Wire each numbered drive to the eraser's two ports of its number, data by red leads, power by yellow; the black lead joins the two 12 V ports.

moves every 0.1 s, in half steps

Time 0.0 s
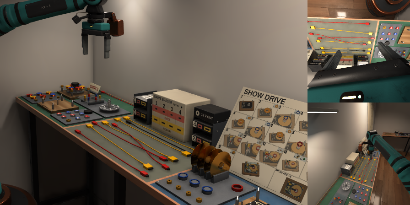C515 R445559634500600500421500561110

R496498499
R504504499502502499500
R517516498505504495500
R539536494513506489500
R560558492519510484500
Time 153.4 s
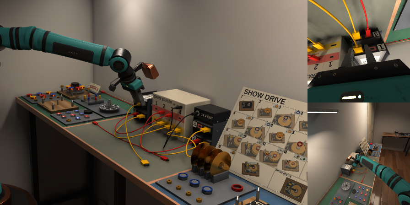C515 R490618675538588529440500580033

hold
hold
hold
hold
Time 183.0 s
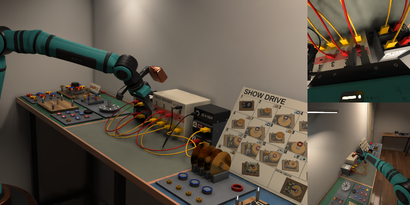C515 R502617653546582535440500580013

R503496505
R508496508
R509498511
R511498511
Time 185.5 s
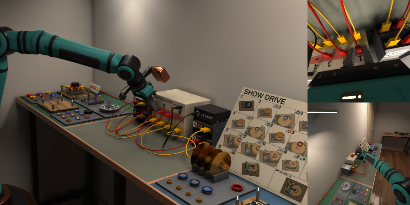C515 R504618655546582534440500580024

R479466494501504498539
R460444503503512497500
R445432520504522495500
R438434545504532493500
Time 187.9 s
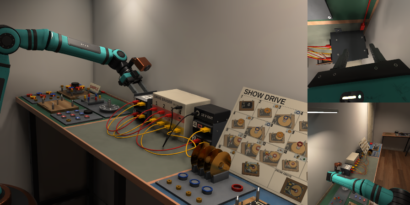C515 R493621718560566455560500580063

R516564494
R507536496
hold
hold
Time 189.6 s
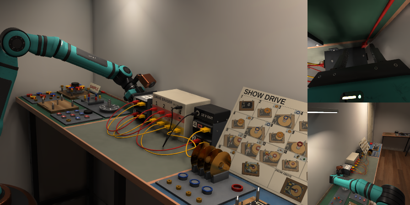C515 R498639716560565454561500579063

R498510499
hold
R498498499500500500460
R498496499500500500460
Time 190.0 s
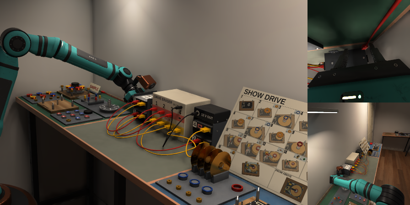C515 R499640716560565454561500580050

R498496499500500500460
R498496499500500500461
hold
hold
hold
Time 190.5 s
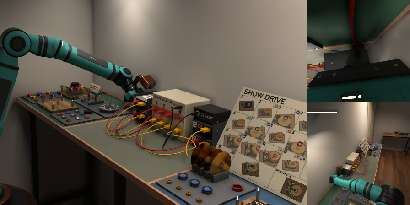C515 R499640716560566454561500580013

hold
R487480503501502498500
R473462507499504498500
R453430512497508495500
R439406517497512495500
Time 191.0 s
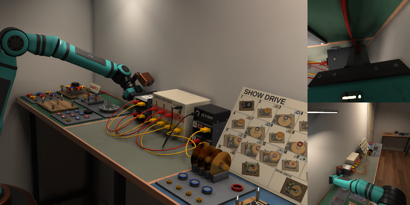C515 R496636716560565453562500578013

R436384515495512495500
R439370510
R456362500495502496500
R474356491497498495500
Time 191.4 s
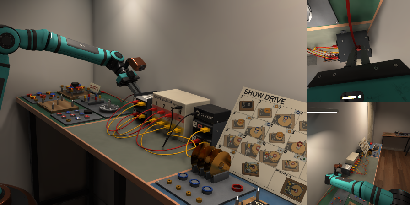C515 R486616719559562448566500575013

R491352481497492495500
R501352475497490495500
R506352471497488495500
R508352469497488495500
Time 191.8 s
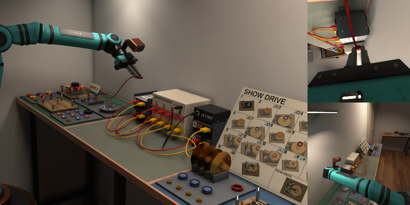C515 R486592715563560450562500578013

R509352467495486495500
R509352467495486495500
R510352463496486493500
R513354462496488493500
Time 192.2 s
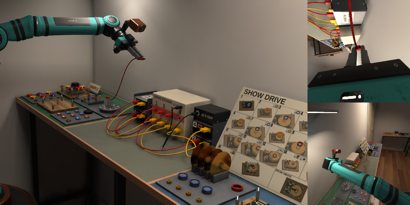C515 R487569710568558454556500583013

R516356459494488490500
R516356457494488490500
R517356455494488490500
R517356453495488488500
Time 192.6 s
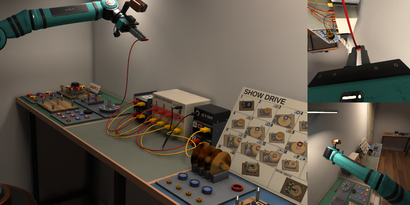C515 R490545703573553457550500587013

R514358448495488488500
R510360442495488488500
R494366432495488488500
R478376423495490488500
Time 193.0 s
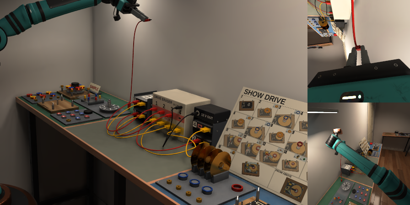C515 R493523694579548461544500590013

R454392413495492488500
R434410407496492491500
R415434402
R401456400
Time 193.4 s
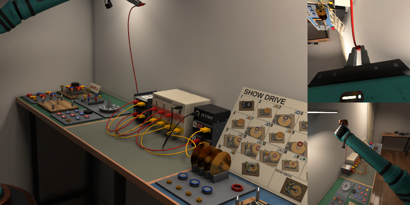C515 R484508679583543464540500592013

R392474402
R385486404
R383494406
R383496406500500500500
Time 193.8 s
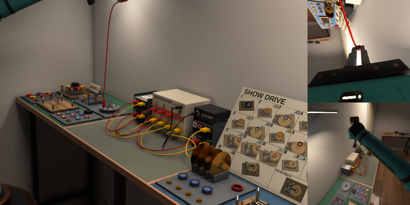C515 R466505664583542465539500592013

R388498409
R395498415
R413498431
R435496449
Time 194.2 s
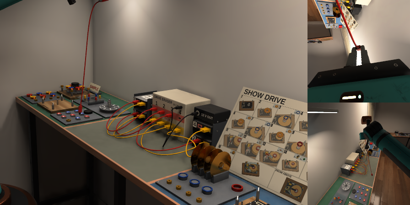C515 R449505650584542465539500592013

R462496471
R483498487
hold
hold
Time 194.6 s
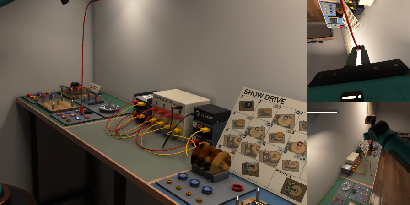C515 R445504647583542465539500592013

hold
hold
hold
R497498497
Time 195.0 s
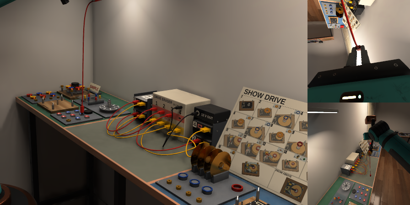C515 R445504646583542465539500592013

hold
hold
R497498497
hold
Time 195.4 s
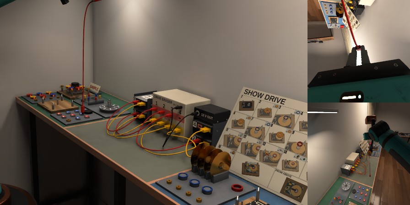C515 R445505646583542465539500592013

R500508492
R507522481499502502500
R518546464501504504500
R529572446502508507500
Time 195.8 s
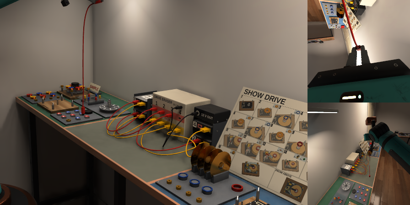C515 R446508644583543464540500592013

R539594432504510507500
R544608423504510507500
R545612419504510509500
R546614417504510509500
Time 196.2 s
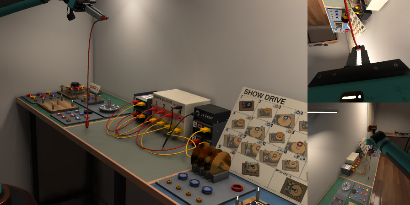C515 R453524632579547461544500590013

R546614417506512510500
R546614417506512510500
R548612418506510510500
R548612418504510507500
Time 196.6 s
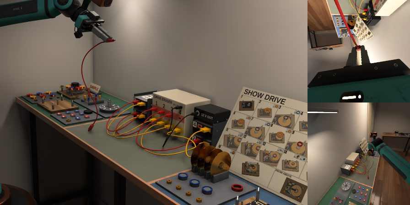C515 R461543619574553458550500587013

R548608416504508507500
R550606416502508507500
R552604415502508507500
R553604413503508505500
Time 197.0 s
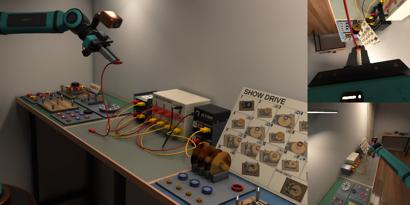C515 R469562605569557456554500584013

R553602411503506505500
R555600412503504505500
R558598410503504505500
R558596410503504503500
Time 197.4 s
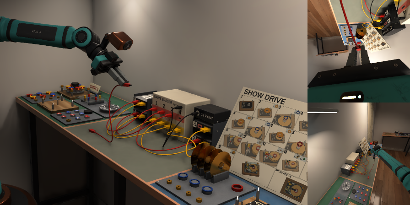C515 R479579590566560455556500583013

R558596408503504503500
R558596408503504503500
R558596408501504502500
R560596409501506502500
